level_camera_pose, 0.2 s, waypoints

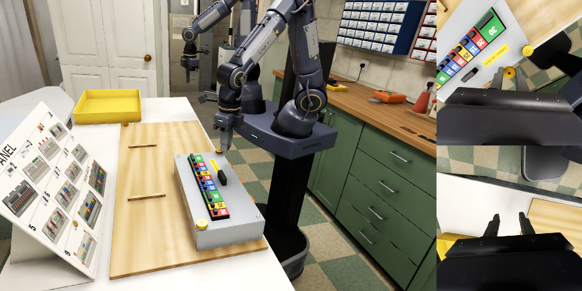R -124 347 1382, 1 100 1, 53 0 -85, 42. L 48 397 781, 0 100 1, 43 -1 90, 25. Base. Camera 532, 3 45 89, 100 -6 0
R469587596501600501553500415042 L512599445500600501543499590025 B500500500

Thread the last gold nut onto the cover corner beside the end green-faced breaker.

R469587596500600501553500415042 L520599417500600500478500598000 B500499500
